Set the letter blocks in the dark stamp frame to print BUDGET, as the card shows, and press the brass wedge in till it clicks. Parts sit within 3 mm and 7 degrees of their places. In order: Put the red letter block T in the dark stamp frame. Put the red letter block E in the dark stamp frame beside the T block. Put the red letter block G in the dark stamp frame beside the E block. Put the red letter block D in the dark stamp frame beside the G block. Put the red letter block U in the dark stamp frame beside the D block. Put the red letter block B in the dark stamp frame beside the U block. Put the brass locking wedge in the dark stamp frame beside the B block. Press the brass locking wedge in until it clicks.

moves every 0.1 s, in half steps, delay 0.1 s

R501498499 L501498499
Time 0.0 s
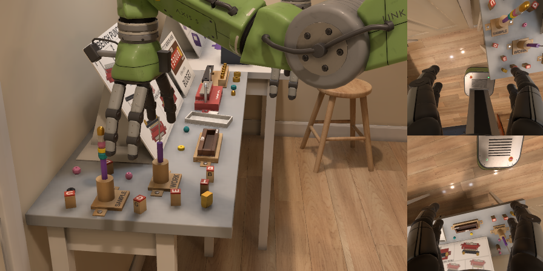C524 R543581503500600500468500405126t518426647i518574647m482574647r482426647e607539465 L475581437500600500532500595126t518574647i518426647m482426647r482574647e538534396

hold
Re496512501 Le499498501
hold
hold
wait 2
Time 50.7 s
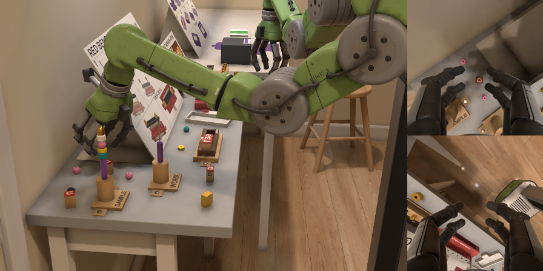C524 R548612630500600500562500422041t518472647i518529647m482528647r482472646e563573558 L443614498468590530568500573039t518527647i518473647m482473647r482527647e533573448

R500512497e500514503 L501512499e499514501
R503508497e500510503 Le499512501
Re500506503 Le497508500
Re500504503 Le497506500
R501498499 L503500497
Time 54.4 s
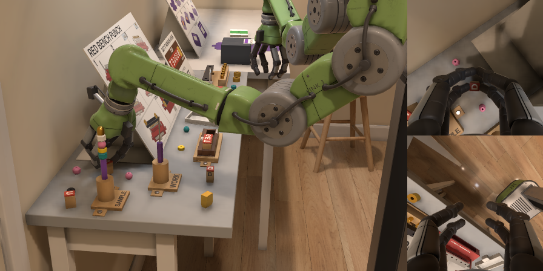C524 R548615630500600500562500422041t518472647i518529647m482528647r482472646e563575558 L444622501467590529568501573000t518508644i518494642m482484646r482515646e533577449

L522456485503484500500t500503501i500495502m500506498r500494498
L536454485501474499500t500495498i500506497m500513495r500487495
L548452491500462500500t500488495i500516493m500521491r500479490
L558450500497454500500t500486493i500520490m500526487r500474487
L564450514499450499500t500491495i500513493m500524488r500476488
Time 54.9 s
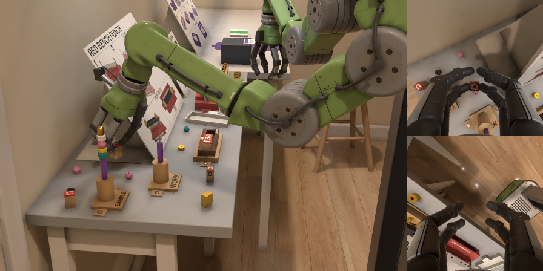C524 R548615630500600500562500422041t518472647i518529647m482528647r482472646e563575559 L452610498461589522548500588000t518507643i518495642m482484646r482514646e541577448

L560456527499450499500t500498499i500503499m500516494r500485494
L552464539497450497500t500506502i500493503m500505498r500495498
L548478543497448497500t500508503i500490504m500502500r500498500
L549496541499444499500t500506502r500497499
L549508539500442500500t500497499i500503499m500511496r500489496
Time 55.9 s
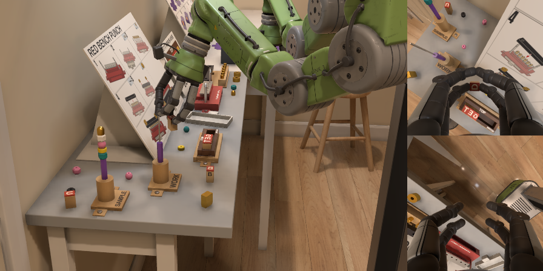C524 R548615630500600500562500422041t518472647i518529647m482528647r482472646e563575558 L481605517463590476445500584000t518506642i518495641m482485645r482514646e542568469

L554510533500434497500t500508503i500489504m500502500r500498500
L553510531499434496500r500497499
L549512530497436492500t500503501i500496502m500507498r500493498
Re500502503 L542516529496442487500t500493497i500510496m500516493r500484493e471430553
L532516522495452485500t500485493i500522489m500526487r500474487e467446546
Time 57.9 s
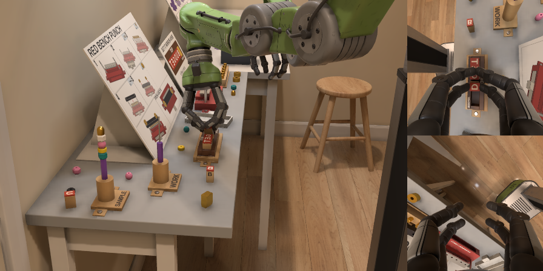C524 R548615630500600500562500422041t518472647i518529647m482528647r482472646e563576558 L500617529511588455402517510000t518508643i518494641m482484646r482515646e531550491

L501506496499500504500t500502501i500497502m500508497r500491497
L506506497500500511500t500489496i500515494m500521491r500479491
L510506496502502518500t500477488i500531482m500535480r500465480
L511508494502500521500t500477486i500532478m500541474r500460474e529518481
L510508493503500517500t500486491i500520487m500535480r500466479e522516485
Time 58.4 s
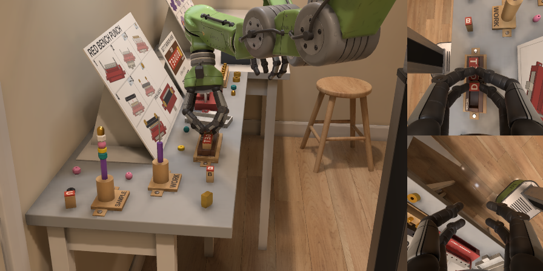C524 R548615630500600500562500422041t518472647i518529647m482528647r482472646e563576558 L501619529502589455401507511000t518506642i518496641m482484645r482514645e535554488

L507508493502500510500t500493496i500511494m500526487r500474487e513514490
L503504494t500500499i500501500m500517493r500483493e506508497
Lt500507503i500492504m500508498r500493498e501500501
Lt500510504i500487505m500502500r500498500
Lt500508503r500498499
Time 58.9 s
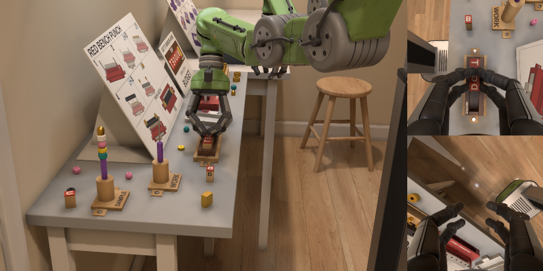C524 R548615630500600500562500422041t518472647i518529647m482528647r482472646e563576558 L501621528496589456401501510002t518510643i518492642m482483646r482515646e537555487

Lt500494497i500507496m500517493r500484493
Lt500481490i500525486m500531484r500471484
Lt500473484i500537476m500542473r500459473
Lt500482489i500525483m500540474r500461474
Lt500489494i500515491m500532482r500469482
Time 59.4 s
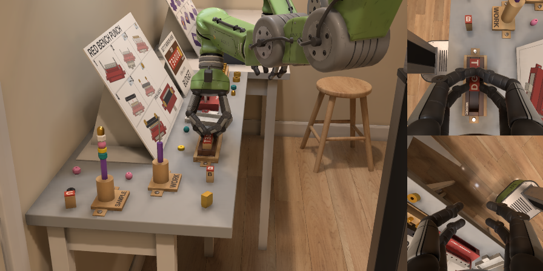C524 R548615630500600500562500422041t518472647i518529647m482528647r482472646e563576558 L501621528496589455401501510000t518506641i518496639m482484645r482514645e537555487

Lt500496498i500506497m500524489r500477489
Lt500502501i500497502m500514495r500486495
Lt500509503i500488505m500505499r500496499
Lt500510503i500487505m500503499r500498499
Lt500503501i500496502m500509497r500491497
Lt500487494i500517491m500525488r500475488
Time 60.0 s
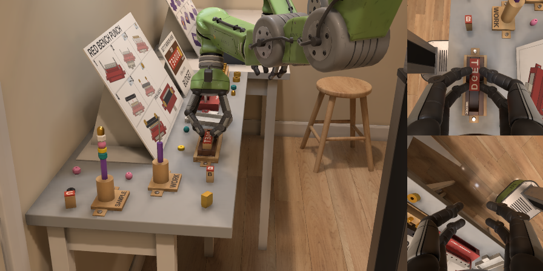C524 R548615630500600500562500422041t518472647i518529647m482528647r482472646e563576558 L501621528496589455401501510014t518515644i518485644m482483646r482515646e537555487

Lt500474486i500535478m500540475r500461475
Lt500474484i500535475m500544469r500457469
Lt500483490i500524484m500540474r500461474
Lt500489494i500515491m500533482r500468482
Lt500496498i500507497m500524489r500476489
Lt500502501i500498502m500515494r500485494
Lt500509503i500489505m500505498r500495498
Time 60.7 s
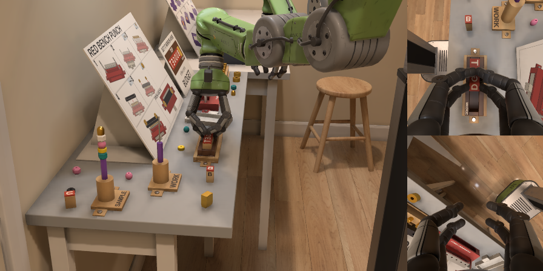C524 R548615630500600500562500422041t518472647i518529647m482528647r482472646e563576558 L501621528496589455401501510000t518507641i518495640m482484646r482514646e537555487

Lt500510503i500486505m500502499r500498499
Lt500503501i500495502m500509497r500491497
Lt500487494i500517491m500526488r500475488
Lt500474486i500535478m500540475r500461475
Lt500474485i500535476m500544470r500457470
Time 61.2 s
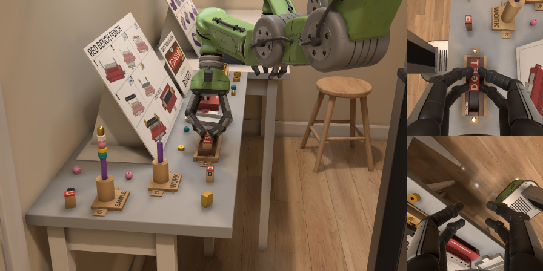C524 R548615630500600500562500422041t518472647i518529647m482528647r482472646e563576558 L501621528496589455401501510000t518506640i518496640m482484645r482514645e537555487

Lt500483490i500524484m500541474r500460474
Lt500489494i500516491m500533482r500468482
Lt500493495i500512493m500530484r500471484
Lt500504500i500499500m500516493r500485493
Lt500517504i500482506m500499500r500503500
Lt500521505i500476507m500492501r500509501
Lt500516504i500480506m500491501r500510501
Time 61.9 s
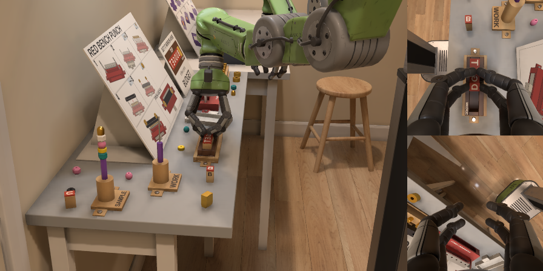C524 R548615630500600500562500422041t518472647i518529647m482528647r482472646e563576558 L501621528496589455401501510012t518516643i518488643m482483646r482516645e537555487

Li500490502r500509501
Lt500500501i500498501m500497501r500503501
hold
Lt500498501i500501500m500501500r500499500
Li500502500
Lt500499500
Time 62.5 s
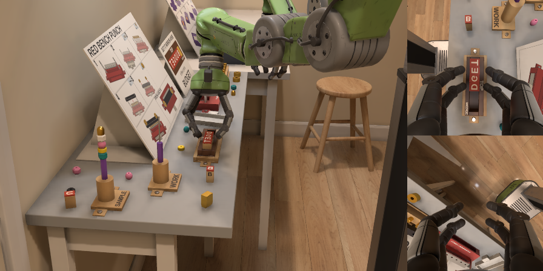C524 R548615630500600500562500422041t518472647i518529647m482528647r482472646e563576558 L501621528496589455401501510034t518525647i518474647m482476647r482524647e537555487

Lt500499500
L501488496
L501472496
L497464494501492501500t500499500i500501500
Re500502503 L490468487501480501500e487468499
L481470479500468500500
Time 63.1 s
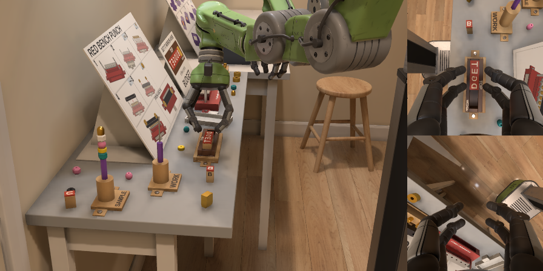C524 R548615630500600500562500422041t518472647i518529647m482528647r482472646e563576559 L501615527498590456400500506032t518524647i518476647m482476647r482524647e536551486

L471468472500456500500
L464470465501444501500
L460468461503436500500
L457470458503432500500
L455472457501430501500
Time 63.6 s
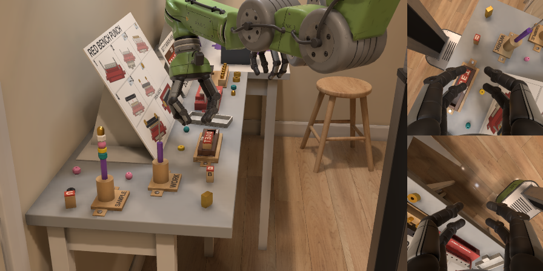C524 R548615630500600500562500422041t518472647i518529647m482528647r482472646e563576559 L492607519518591462409501458031t518524647i518476647m482476647r482524647e526545480

L455474460501430501500
L454472461501430501500
L454472461501430501500
L455474463500430503500
L455476463500430503500
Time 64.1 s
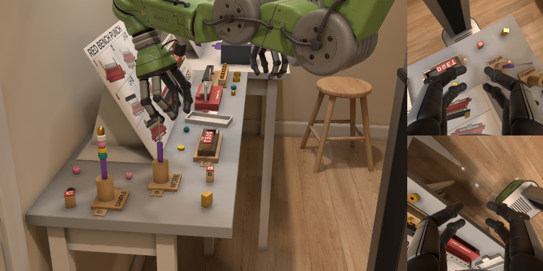C524 R548615630500600500562500422041t518472647i518529647m482528647r482472646e563576559 L479600509536591482456500410031t518524647i518476647m482476647r482524647e516540470

L453476460500430500500
L450480460500432500500
L445486459500432503500
L443490459499432504500e478520462
L437494462500434503500e474518467
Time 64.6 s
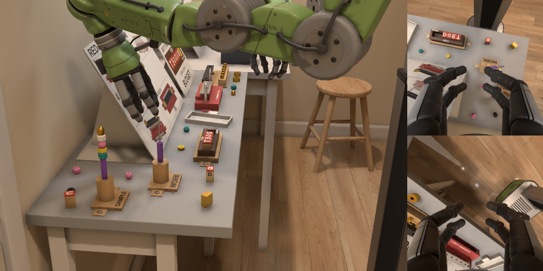C524 R548615630500600500562500422041t518472647i518529647m482528647r482472646e563576559 L465595500538592508520500402031t518524647i518476647m482476647r482524647e510543459

Re500492500 L431498465499436504500
L430502463497436506500
L430506460497434506500
L434510459496434507500
L438512457497436509500
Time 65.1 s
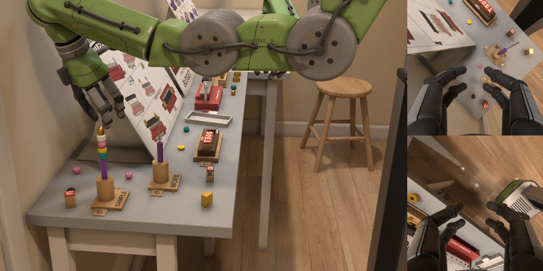C524 R548615630500600500562500422041t518472647i518529647m482528647r482472646e563575558 L445596490524593526573499432031t518523647i518476647m482476647r482524647e503552452

L445520456497436509500
L457528453497438509500
L472534451499444507500
L486542451501444501500
L496552452503444497500
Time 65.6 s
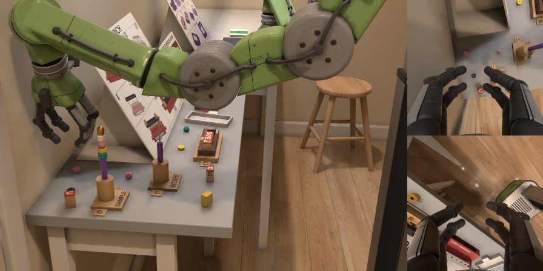C524 R548615630500600500562500422041t518472647i518529647m482528647r482472646e563575558 L433603478503595532598503483031t518523647i518476647m482476647r482524647e506564444

L502554458504448496500
L508550466503454497500
L509544476503466500500
L508538486501480501500
L505526491
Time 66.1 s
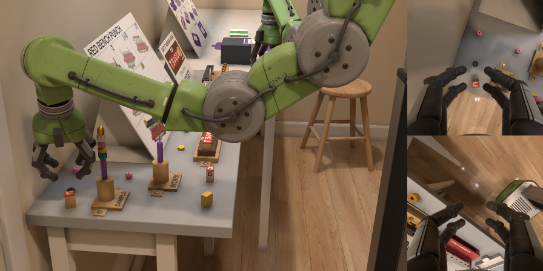C524 R548615630500600500562500422041t518472647i518529647m482528647r482472646e563575558 L433617469492594533597500524031t518523647i518476647m482476647r482524647e514573440

L501510496500498500500
L501502499
hold
hold
L501506499
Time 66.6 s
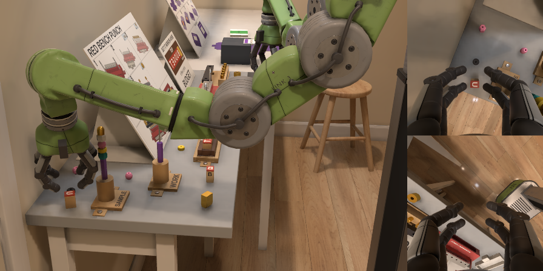C524 R548615630500600500562500422041t518472647i518529647m482528647r482472646e563575558 L433619469491594533597500526031t518523647i518476647m482476647r482524647e514573440

L501514499
L501518499
L500516497
L503512497
L503508497
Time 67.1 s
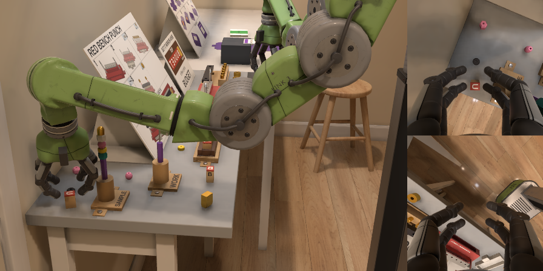C524 R548615630500600500562500422041t518472647i518529647m482528647r482472646e563575558 L433624469491594533597500526031t518523647i518476647m482476647r482524647e515574440

hold
hold
hold
Lm500512499r500488499
hold
Lm500512499r500488499
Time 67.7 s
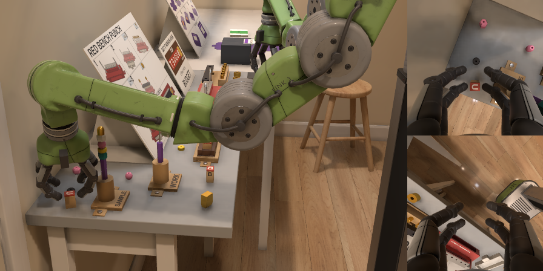C524 R548615630500600500562500422041t518472647i518529647m482528647r482472646e563575558 L433624469491594533597500526031t518523647i518476647m482483646r482517646e515574440

Lm500512498r500488498
Lm500513498r500487498
Lm500514497r500486497
hold
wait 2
L503484500
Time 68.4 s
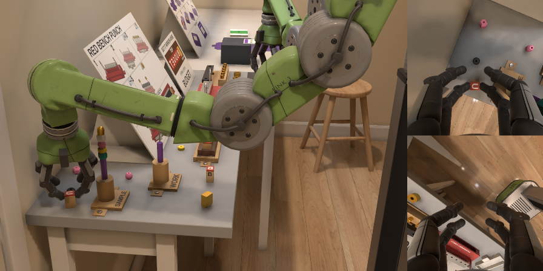C524 R548615630500600500562500422041t518472647i518529647m482528647r482472646e563575558 L433624468491594533597500526031t518524647i518476647m482485649r482516649e515574440

L500466503500502500500
L496458510499514501500
L495458520500526503500
L499456530500538503500
L504450537500550503500
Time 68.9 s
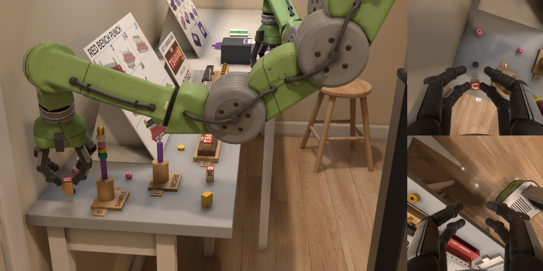C524 R548615630500600500562500422041t518472647i518529647m482528647r482472646e563575558 L432615472495594534599501512031t518524647i518476647m482484649r482516649e510570442

L508448544497556503500
L514446546497556503500
L524448545500558500500
L532450539500558497500
L546458533500556494500
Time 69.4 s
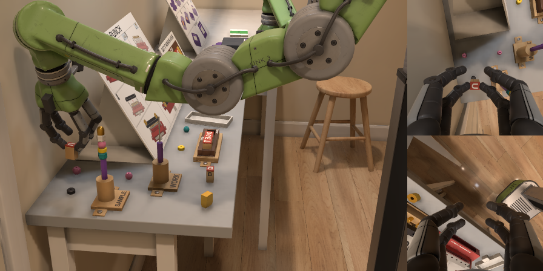C524 R548615630500600500562500422041t518472647i518529647m482528647r482472646e563575558 L436601484510594531592503460031t518524647i518476647m482484649r482516649e503559449

L560464533500552494500
L576470531501552496500
L585474529500554497500
L587482531499556499500
L581492531499560499500
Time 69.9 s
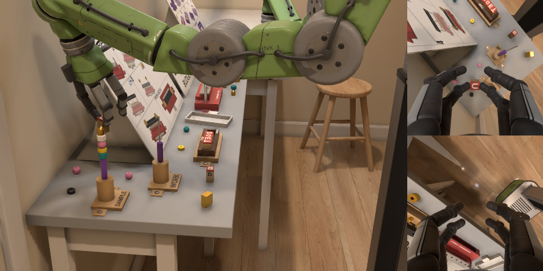C524 R548615630500600500562500422041t518472647i518529647m482528647r482472646e563575558 L455593493526594521561501421031t518524647i518476647m482484649r482516649e511549454

L570500531500564497500
L563504533500566497500
Re500502500 L556510534499566499500e518450534
Re500504500 L550514537499568499500e513462538
L546514539500568500500e512490539
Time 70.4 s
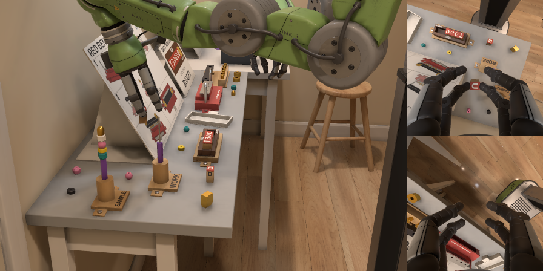C524 R548615630500600500562500422041t518472647i518529647m482528647r482472646e563576558 L473594503534594502504500400031t518524647i518476647m482484649r482516649e518538463

L547518537500568500500e515504539
L546518539500566500500e518502539
L543520539500566500500e521506539
L543520539500566500500e523510539
L543520539500566500500e526512536
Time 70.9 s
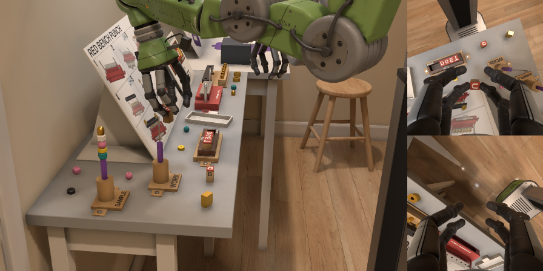C524 R548615630500600500562500422041t518472647i518529647m482528647r482472646e563576558 L484599513528594480443500418031t518524647i518476647m482484649r482516649e523540473

L542522540500566500500
L542522540503566500500
L540524542503566497500e529516528
Re500494500 L539528540503564494500e525520529
L535528539504560490500
